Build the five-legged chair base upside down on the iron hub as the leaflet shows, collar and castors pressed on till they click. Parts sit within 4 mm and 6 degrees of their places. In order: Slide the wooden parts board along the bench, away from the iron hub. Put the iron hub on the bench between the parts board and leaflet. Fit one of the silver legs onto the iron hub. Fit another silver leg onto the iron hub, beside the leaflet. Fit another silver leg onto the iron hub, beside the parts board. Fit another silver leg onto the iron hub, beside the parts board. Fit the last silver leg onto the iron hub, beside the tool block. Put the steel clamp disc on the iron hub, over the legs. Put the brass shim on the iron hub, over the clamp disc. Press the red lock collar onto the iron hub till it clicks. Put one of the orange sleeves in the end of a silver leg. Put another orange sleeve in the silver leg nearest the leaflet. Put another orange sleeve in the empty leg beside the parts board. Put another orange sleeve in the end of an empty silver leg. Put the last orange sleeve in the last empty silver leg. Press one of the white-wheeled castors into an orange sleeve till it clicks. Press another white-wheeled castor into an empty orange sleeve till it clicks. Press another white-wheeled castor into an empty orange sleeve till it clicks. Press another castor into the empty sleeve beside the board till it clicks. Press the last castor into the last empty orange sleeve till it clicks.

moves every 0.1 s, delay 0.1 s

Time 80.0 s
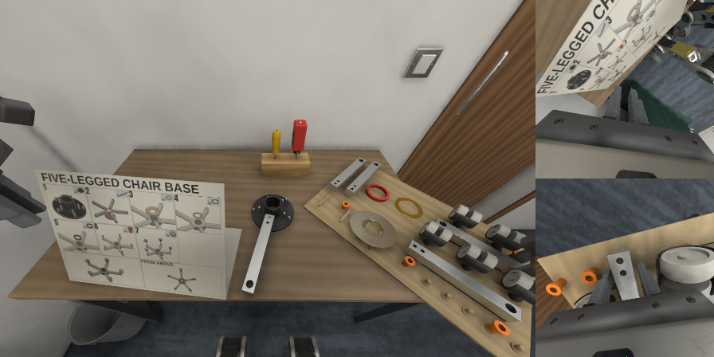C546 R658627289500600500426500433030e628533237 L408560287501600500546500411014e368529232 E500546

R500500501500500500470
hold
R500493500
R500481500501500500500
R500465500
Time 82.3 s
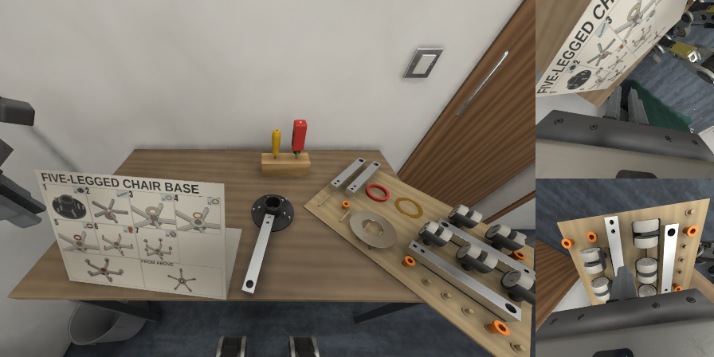C546 R647598294500600500434500425000e627525226 L408560287501600500546500411014e368529232 E500546

R514507494500504500540
R520510491500506500513
R523511489500507500500
R520509490500506500500
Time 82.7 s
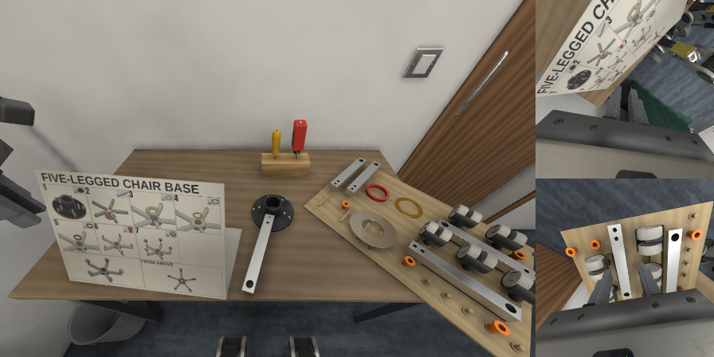C546 R653601291500600500429500430044e627525227 L408560287501600500546500411014e368529232 E500546

R515506493500504500500
R508503497
hold
hold
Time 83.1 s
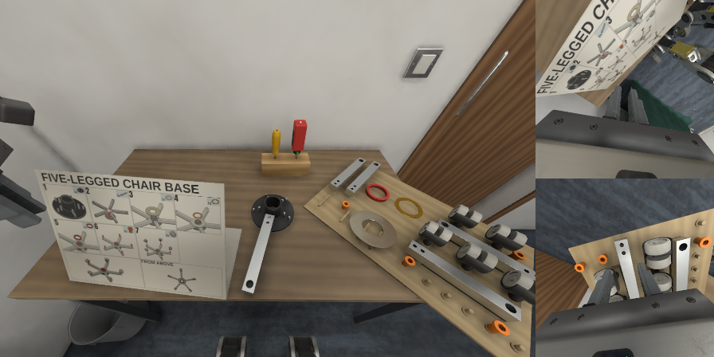C546 R659604288500600500425500433044e628525227 L408560287501600500546500411014e368529232 E500546

hold
R500500500
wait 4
R500500499
hold
hold
hold
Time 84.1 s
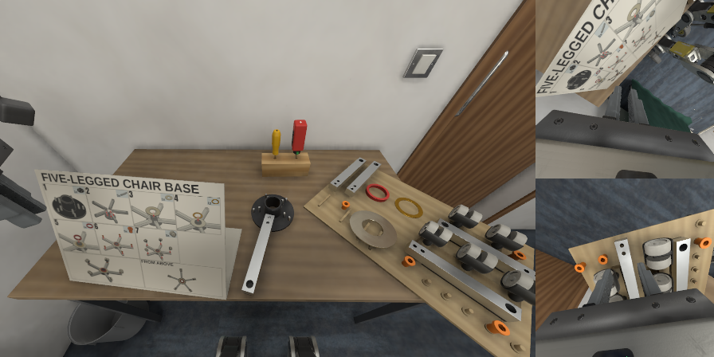C546 R659604288500600500425500433044e628525227 L408560287501600500546500411014e368529232 E500546

R500512501500501500500
R500525501
R500531500
R500530500
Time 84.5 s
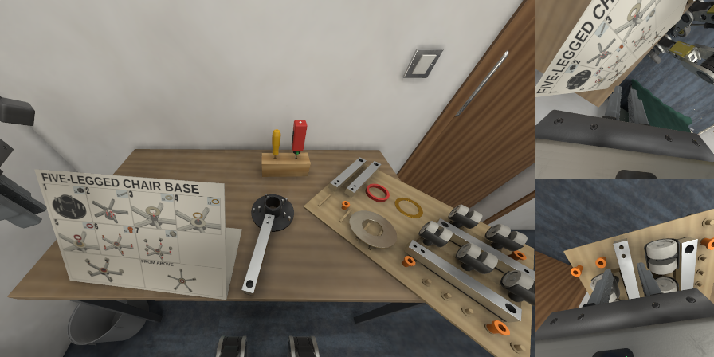C546 R659612288500600500425500434044e628527230 L408560287501600500546500411014e368529232 E500546

R500530500
R499529500
R500524500
R500517500
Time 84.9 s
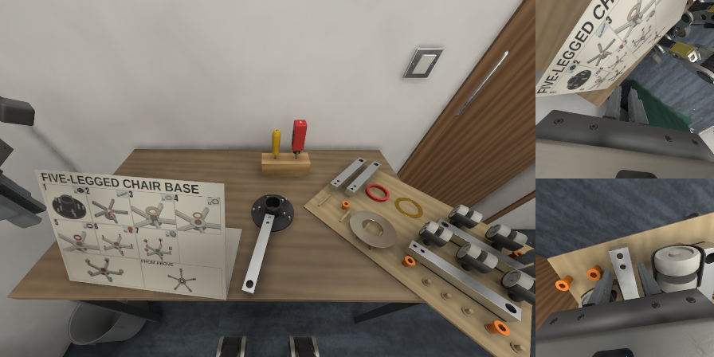C546 R659624288500600500425500434044e628531235 L408560287501600500546500411014e368529232 E500546

R500509500
hold
hold
hold
R500500500500500500460
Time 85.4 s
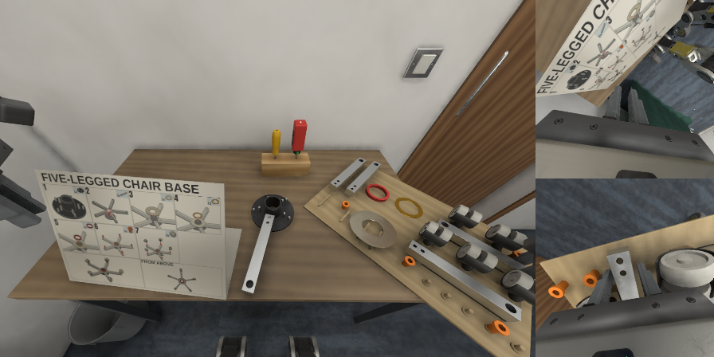C546 R659627288500600500425500434044e628532236 L408560287501600500546500411014e368529232 E500546

R500500500500500500460
R500500500500500500470
hold
R500493500
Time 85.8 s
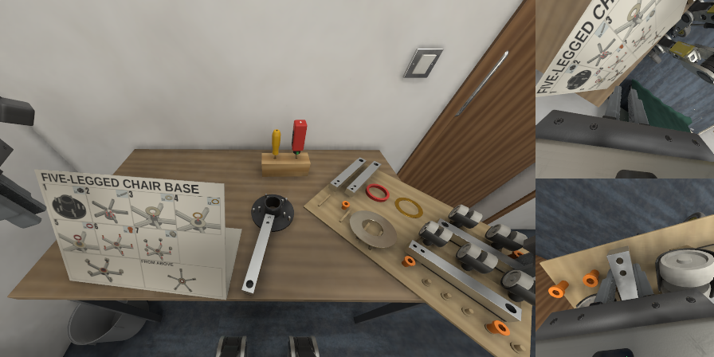C546 R659627288500600500425500434030e628532236 L408560287501600500546500411014e368529232 E500546

R500480500499500500500
R500464501500500501500
R499451500
R492448502501498501500
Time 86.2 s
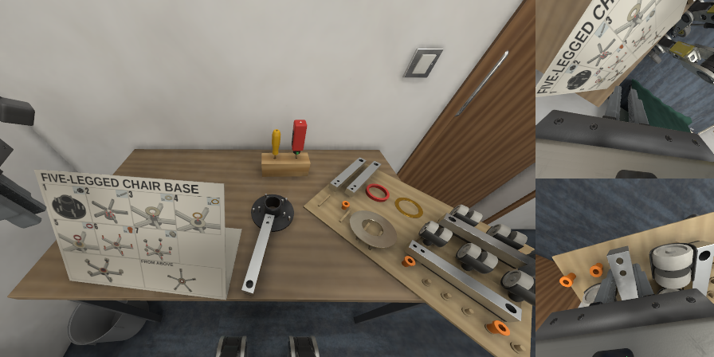C546 R659613288500600499425499434030e628528231 L408560287501600500546500411014e367529232 E500546

R479452506500494500500
R463464511500489500500e499494486
R452479514500485501500
R446491515501483501500
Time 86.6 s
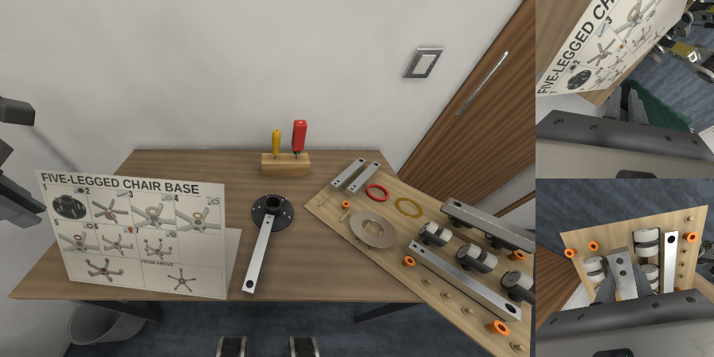C546 R645598292501600499436500423030e627524225 L408560287501600500546500411014e368529232 E500546

R444498515500483501500
R443500516500482502500
R443502516500482502500
R443502516501483501500
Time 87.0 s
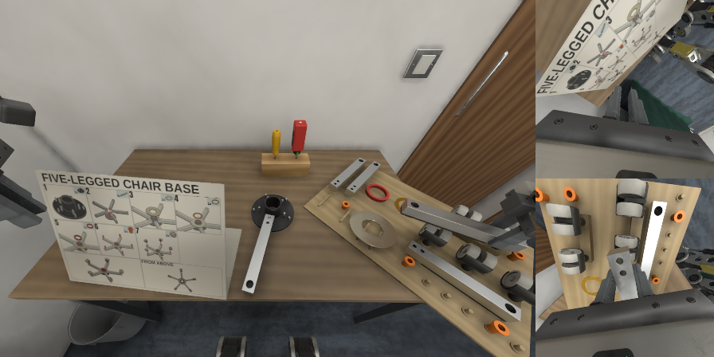C546 R620598299500600499458499409030e628526230 L408560287501600500546500411014e368529232 E500546

R443502515501484501500
R443502515501484501500
R444502515500485501500
R444501516500487501500
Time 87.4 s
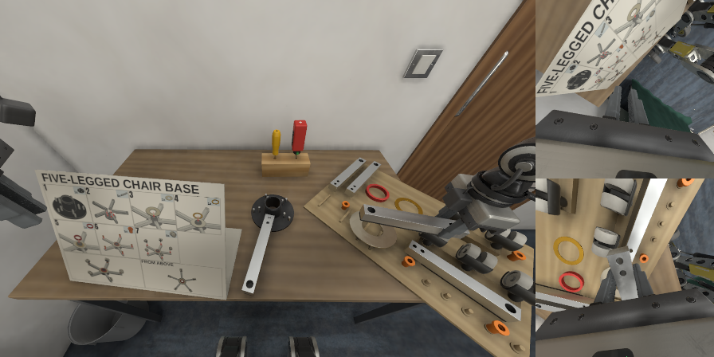C546 R596599305501600500481500402030e627533242 L408560287501600500546500411014e368529232 E500546

R444501516500488502500
R443502516500489502500e487518543
R443502515500490501500
R444501515500492501500
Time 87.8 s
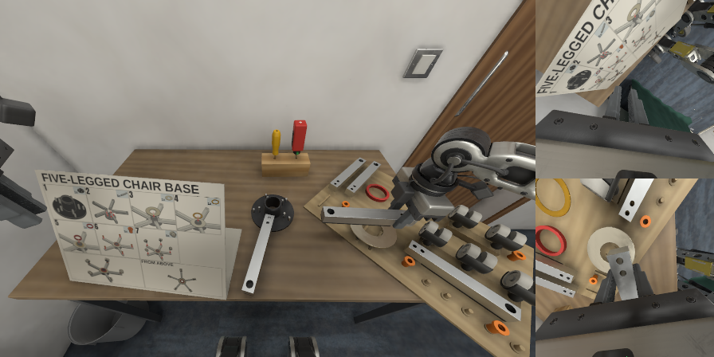C546 R572600312501600499497499400030e621541260 L408560287501600500546500411014e368529232 E500546

R444501515500493501500
R444502515501494501500
R443502515500495501500
R443501515500497501500e461509541
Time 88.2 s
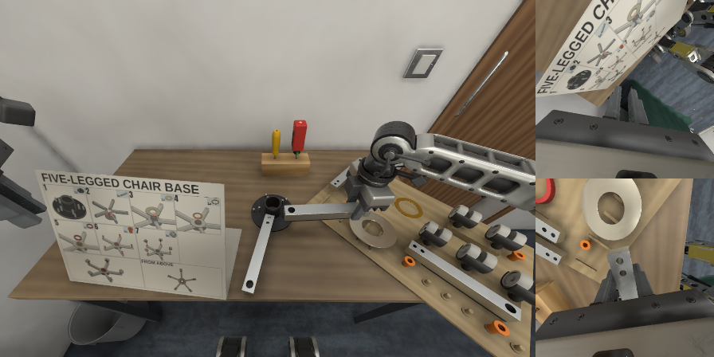C546 R547601319501600499506499400030e608549280 L408560287501600500546500411014e368529232 E500546

R444501515
R444502515
R444502515
R444501515
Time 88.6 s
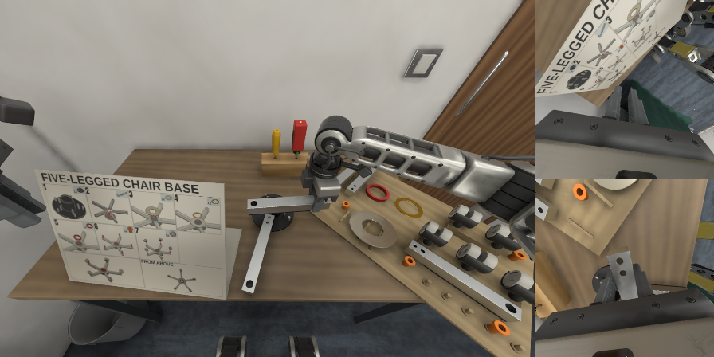C546 R523602325501600499507499400030e588552295 L408560287501600500546500411014e368529232 E500546

R444501516
R444503516501501502500
R444506515
R447514514500501501500
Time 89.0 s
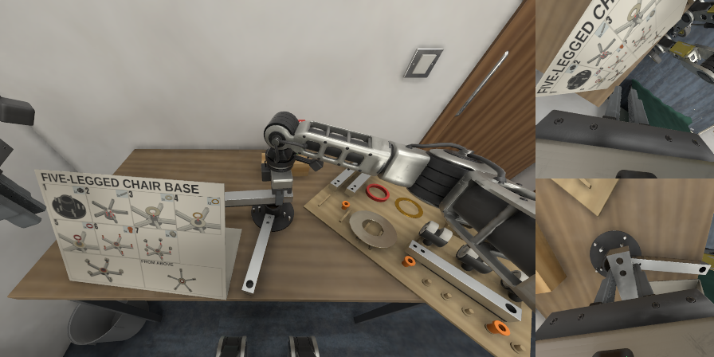C546 R499604331500600500506500400030e565553302 L408560287501600500546500411014e368529232 E500546

R452523513
R464530510
R480532506501500502500
R493525503
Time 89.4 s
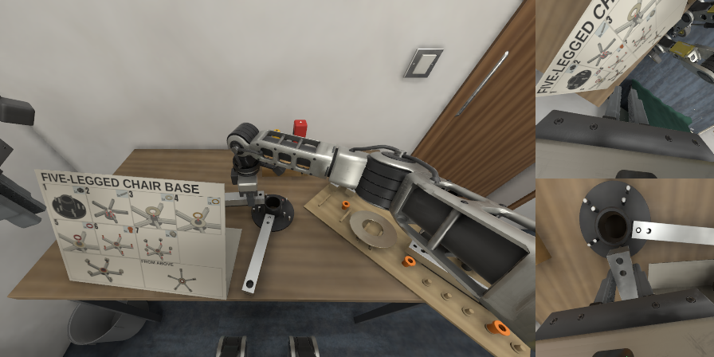C546 R483615335501600499506499400030e547556302 L408560287501600500546500411014e368529232 E500546

hold
R500502500
hold
hold
hold
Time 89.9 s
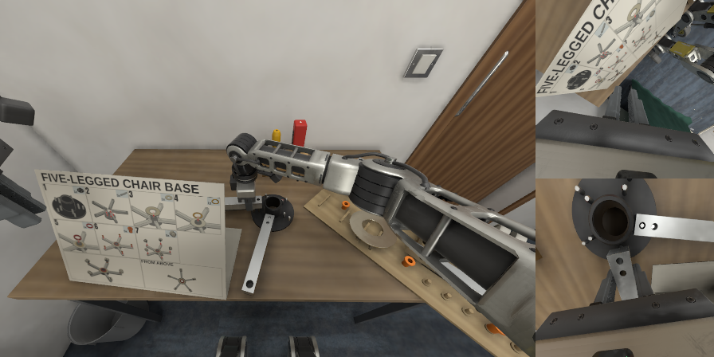C546 R483619336500600500506500400030e546557301 L408560287501600500546500411014e368529232 E500546

R501505501
R501510501500501501500
R500512500
R500510500
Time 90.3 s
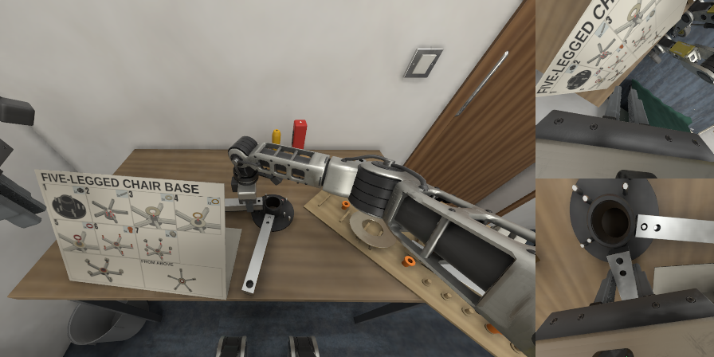C546 R483622336500600500505500400030e546559301 L408560287501600500546500411014e368529232 E500546

R500511500
R500512500
R499513500
R500512500
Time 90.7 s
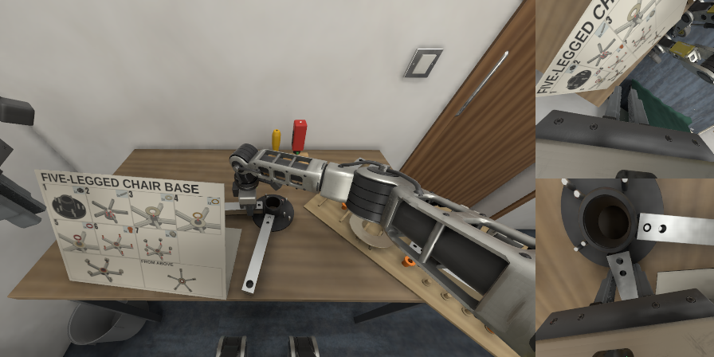C546 R483628336500600500505500400030e544561300 L408560287501600500546500411014e368529232 E500546

R500507500
hold
hold
R500500500
hold
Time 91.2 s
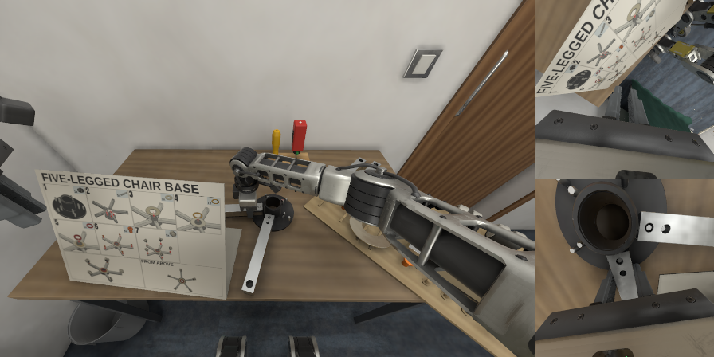C546 R483629336500600500505500400030e544562299 L408560287501600500546500411014e368529232 E500546

hold
hold
R500499500
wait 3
R500499500500500501512
R500500500500500500500
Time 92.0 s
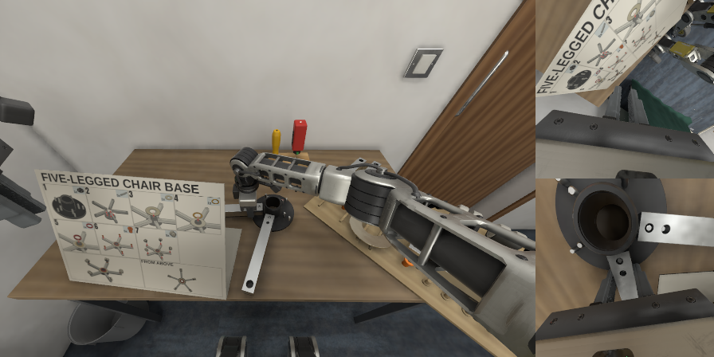C546 R483629336500600500505500400031e544562299 L408560287501600500546500411014e368529232 E500546

hold
R500494500
R500484500
R505471499500497500500
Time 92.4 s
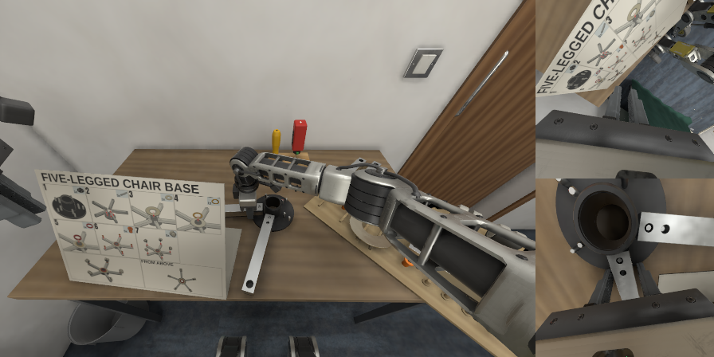C546 R483627336500600500505500400042e545560300 L408560287501600500546500411014e368529232 E500546

R513461496499493499500
R527461491500486500500
R541472486500479500500
R551483483499474500500
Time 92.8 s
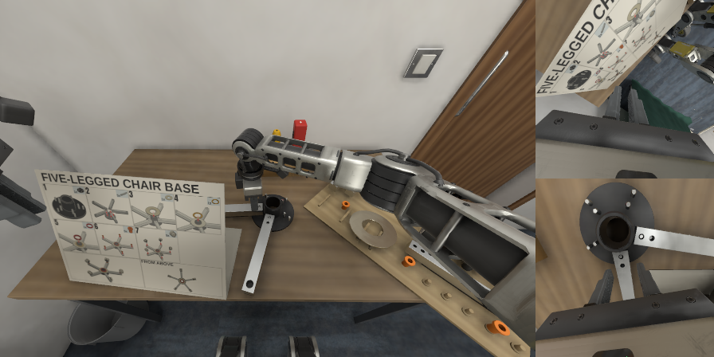C546 R491612333500600500520500402042e560555302 L408560287501600500546500411014e368529232 E500546

R553491482499471500500
R554496481499471500500
R555498481499471499500
R555498481499471499500
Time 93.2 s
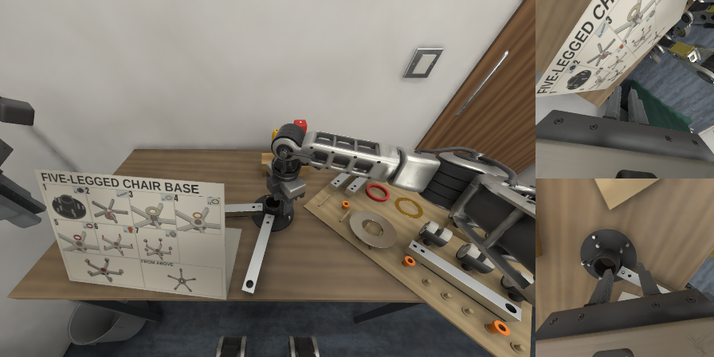C546 R514608326500600500558500418042e584552297 L408560287501600500546500411014e368529232 E500546

R555498481500471500500
R555499481500471500500
R555499481499471500500
R554498481499471500500
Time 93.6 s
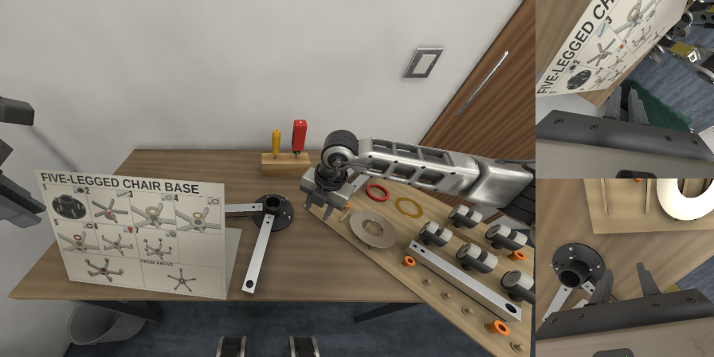C546 R538607318500600500587500450042e605548283 L408560287501600500546500411014e368529232 E500546

R554498482499471499500
R554498482500471499500
R554498482500471500500
R554498482499471500500
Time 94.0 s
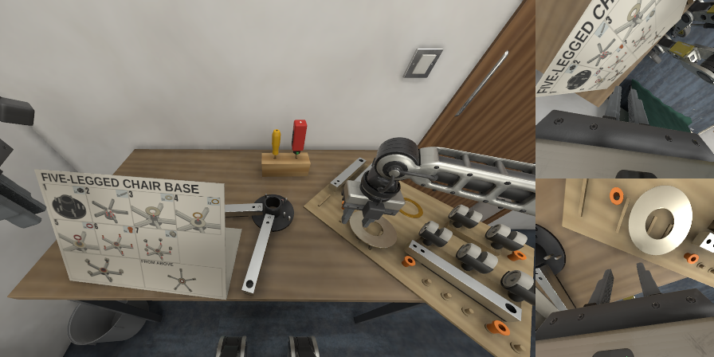C546 R561606310500600500600500491042e620541264 L408560287501600500546500411014e368529232 E500546

R554498482499471500500
R554497481500471500500
R554497481500471500500
R551498483500472500500
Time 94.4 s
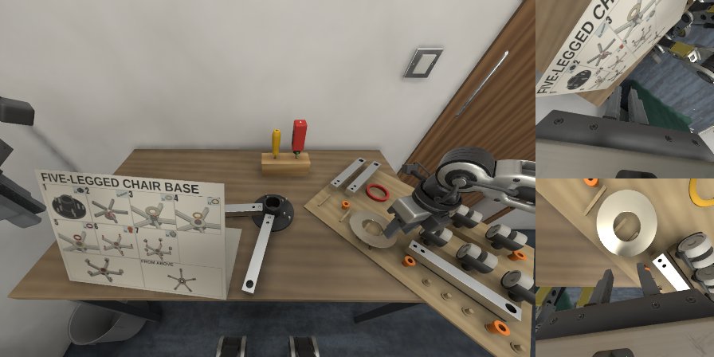C546 R585605302500600500594500533042e627533243 L408560287501600500546500411014e368529232 E500546

R547498485500475500500
R537498488500480500500
R524499492500487499500
R515500495500492499500
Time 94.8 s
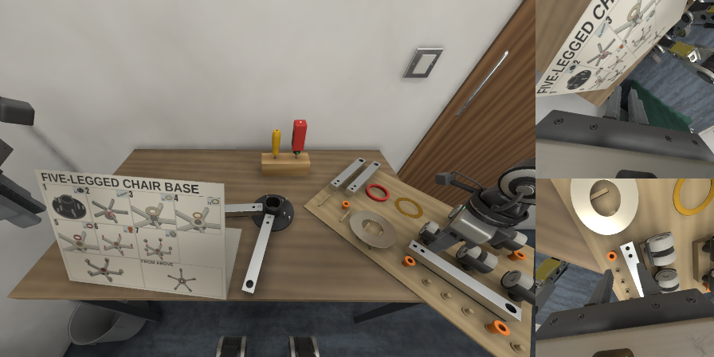C546 R603604296500600500578500562042e628528231 L408560287501600500546500411014e368529232 E500546

R511500496500493500500
R508500497
hold
hold
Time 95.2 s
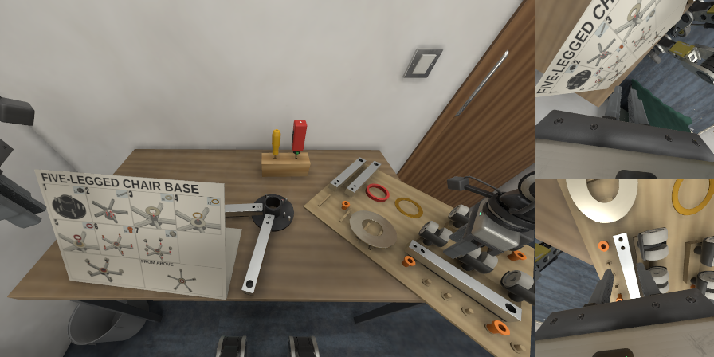C546 R607604294500600500573500568042e628527229 L408560287501600500546500411014e368529232 E500546

hold
hold
R500499500500499500493
hold
hold
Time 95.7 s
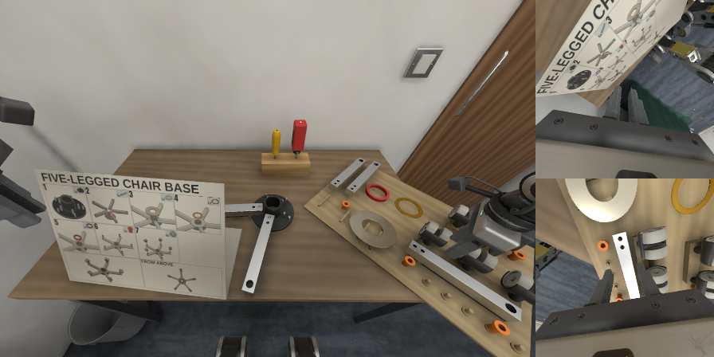C546 R607604294500600500573500569035e628527229 L408560287501600500546500411014e368529232 E500546

hold
R500503500
R500514500
R501524499
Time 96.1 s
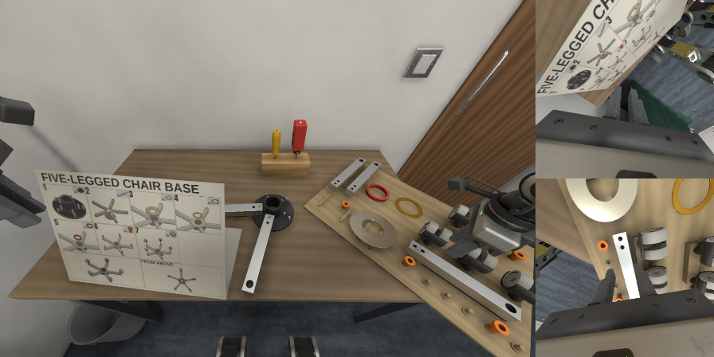C546 R607606295500600500573500569035e628528230 L408560287501600500546500411014e368529232 E500546

R501529499
R501530500
R500531500
R500529500
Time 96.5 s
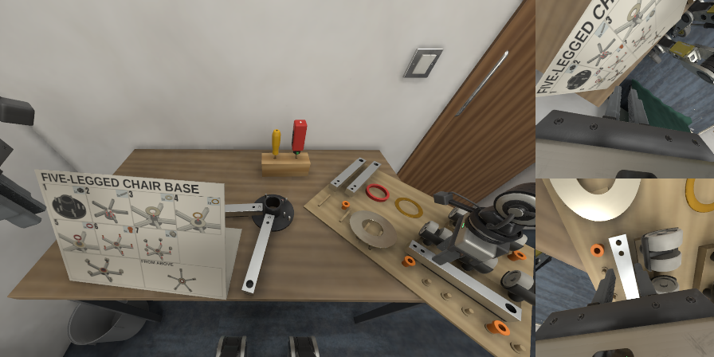C546 R607619294500600500573500569035e628530234 L408560287501600500546500411014e368529232 E500546

R500523500
R500516499
R500509500
hold
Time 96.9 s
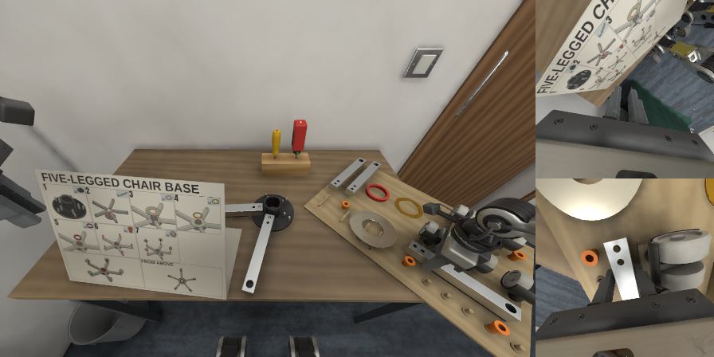C546 R607627294500600500573500569035e628533237 L408560287501600500546500411014e368529232 E500546

R500500500
hold
R500500500500499499465
hold
R500500500500500500500
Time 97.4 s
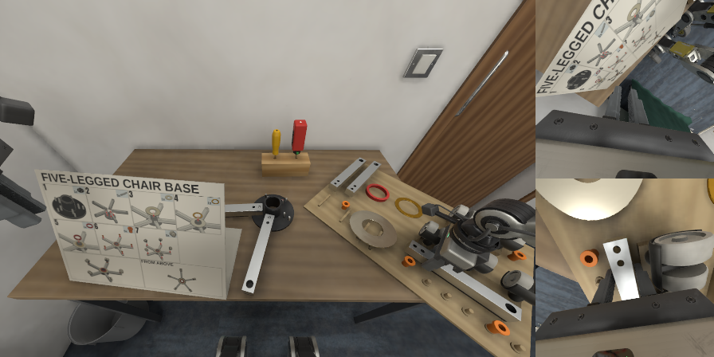C546 R607627294501600500572500569035e628533237 L408560287501600500546500411014e368529232 E500546

hold
hold
hold
R500496500
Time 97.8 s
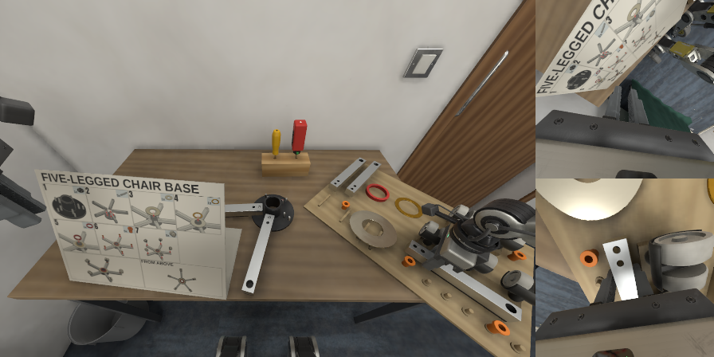C546 R607627294500600500572500569029e628533237 L408560287501600500546500411014e368529232 E500546

R499484500
R497469502
R488457504500499500500
R477454509500498500500
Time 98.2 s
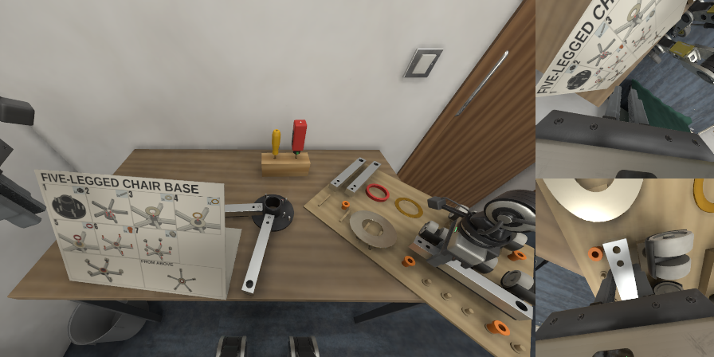C546 R605615295500600500572500569029e628530234 L408560287501600500546500411014e367529232 E500546

R462465513500497499500
R450481517499496500500
R445497520499496500500e495518545
R445506520500495500500e489517551
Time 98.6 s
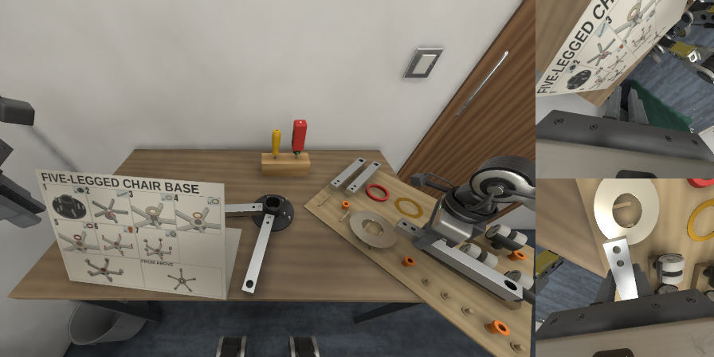C546 R585606302500600500569500573029e627534245 L408560287501600500546500411014e368529232 E500546

R444509520500495500500
R444511519500496500500
R444511519500496500500
R444511519500495500500
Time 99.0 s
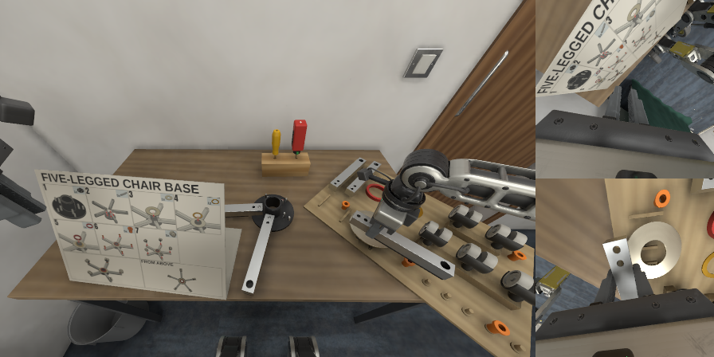C546 R561611310500600500564500577029e618543267 L408560287501600500546500411014e368529232 E500546

R444511519500495500500
R444511519500496500500
R445510519500496500500e456513540
R447510519500495500500e455510535
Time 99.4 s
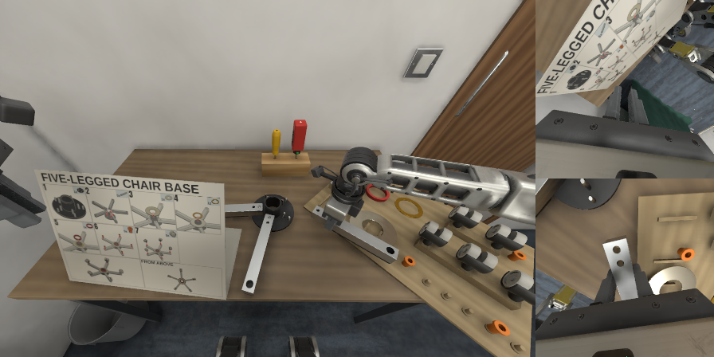C546 R537616318500600500558500581029e601550286 L408560287501600500546500411014e368529232 E500546

R455508516501496500500e460508527
R466506511500497500500
R478503508500498500500
R487501505
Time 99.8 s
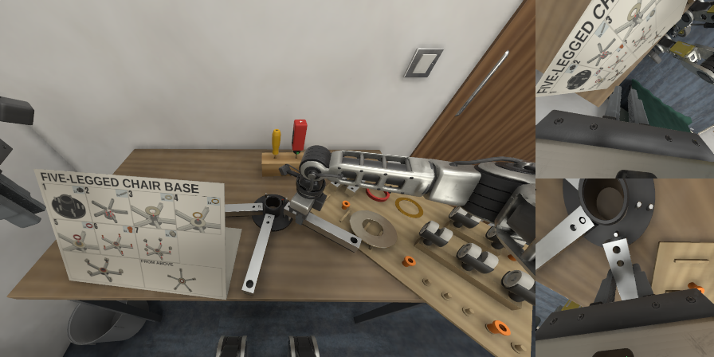C546 R521619324500600500554500584029e587553295 L408559287501600500546500411014e368529232 E500546

R495500502
hold
hold
hold
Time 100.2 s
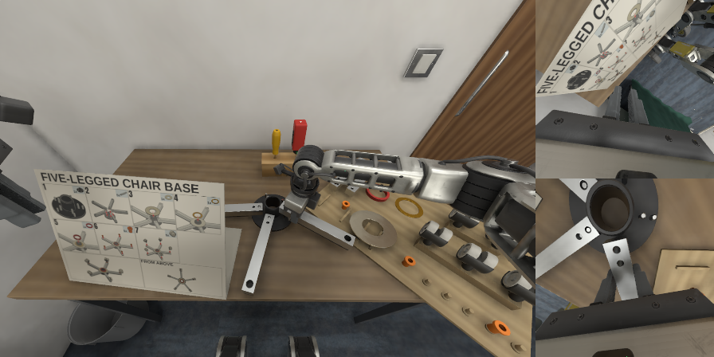C546 R520619324500600500554500584029e585553295 L408559287501600500546500411014e368529232 E500546

R500499500
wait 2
R501505500
R502510501501500500500
R501511500
R500510500
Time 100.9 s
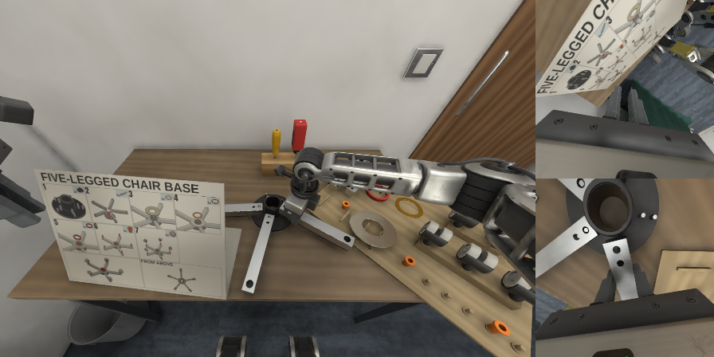C546 R520622325499600501554499584029e586555295 L408559287501600500546500411014e368529232 E500546

R500511500
R500512500
R500513500
R500512500
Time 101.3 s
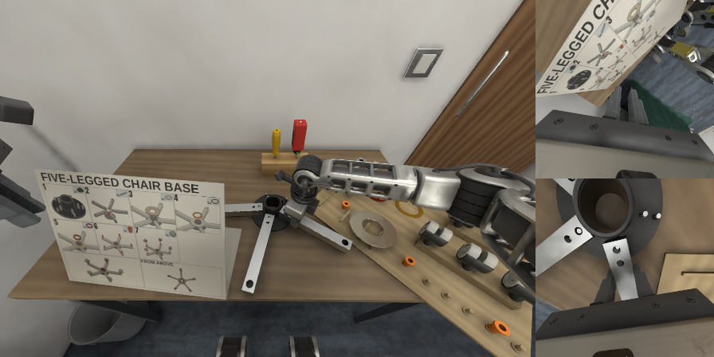C546 R520627325499600501554499584029e585557294 L408559287501600500546500411014e368529232 E500546

R500507500
hold
hold
R500500500500500500500
hold
